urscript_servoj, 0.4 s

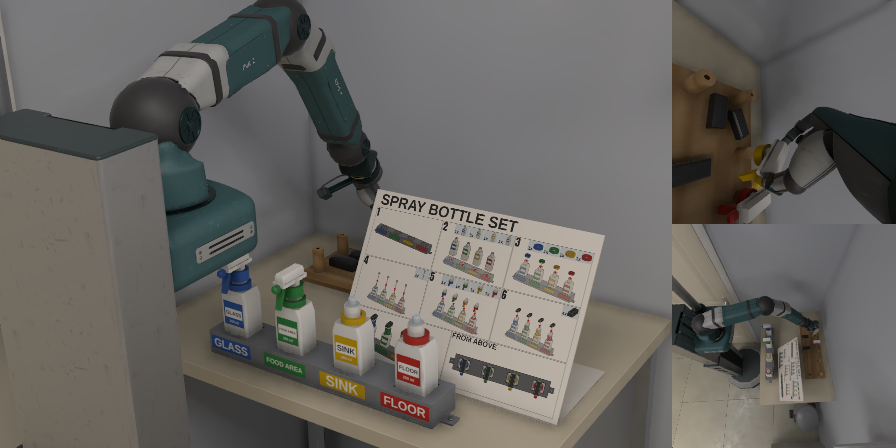R joints -10 74 71 -9 -39, 761 112 126, 28 -33 -90, 77 64 0, 33, tips 15 13 124, 15 79 125, 6 45 64. Torso joints 864. Base. Camera -832 -942 889, 75 55 -38, 58 -81 -4
servoj([-0.1715, 1.2863, 1.2340, -0.1484, -0.6759])
rq_move(167)
set_thumb([0.015, 0.013, 0.124])
set_index([0.015, 0.079, 0.125])
set_middle([0.006, 0.045, 0.064])
set_torso([0.864])
set_base([0.000, 0.000, 0.0000])

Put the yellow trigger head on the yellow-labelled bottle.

servoj([-0.1736, 1.2363, 1.3074, -0.1686, -0.6737])
rq_move(207)
set_thumb([0.015, 0.025, 0.123])
set_index([0.016, 0.068, 0.124])
set_middle([0.006, 0.045, 0.063])
